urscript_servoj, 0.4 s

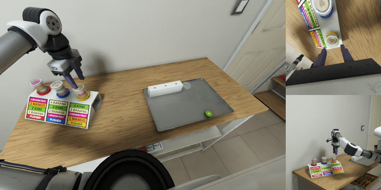R joints -75 107 72 104 69 102 81, 670 155 178, 1 0 -100, 91 -42 0, 46. Torso joints 567. Base. Head -15 49. Camera 245 -20 505, 63 -17 -75, -26 -97 0
servoj([-1.3105, 1.8717, 1.2641, 1.8121, 1.2047, 1.7797, 1.4166])
rq_move(149)
set_torso([0.567])
set_base([0.000, 0.000, 0.0000])
set_head([-0.2653, 0.8528])

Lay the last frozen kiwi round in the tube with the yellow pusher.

servoj([-1.2398, 1.8978, 1.1995, 1.9939, 1.1244, 1.7531, 1.2990])
set_base([0.000, 0.000, -0.0001])
